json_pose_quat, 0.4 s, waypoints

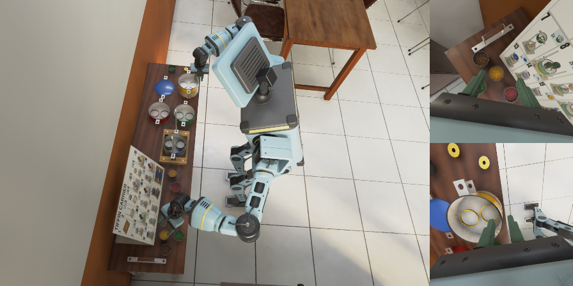R 394 -399 116, 0 0 -100, -100 -8 0, 28. L 493 534 138, 33 32 -89, 68 -73 0, 67. Base. Camera 383 841 1586, -7 -47 -88, -99 -4 10
{"right": {"position": [0.394, -0.399, 0.116], "rotation": [0.002, 0.736, -0.677, 0.001], "gripper": 0.028}, "left": {"position": [0.493, 0.534, 0.138], "rotation": [0.089, -0.904, -0.357, -0.220], "gripper": 0.067}, "base": [0.000, 0.000, 0.000]}

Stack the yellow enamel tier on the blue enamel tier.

{"right": {"rotation": [0.002, 0.737, -0.676, 0.001]}, "left": {"position": [0.496, 0.549, 0.125], "rotation": [0.095, -0.896, -0.373, -0.222]}}
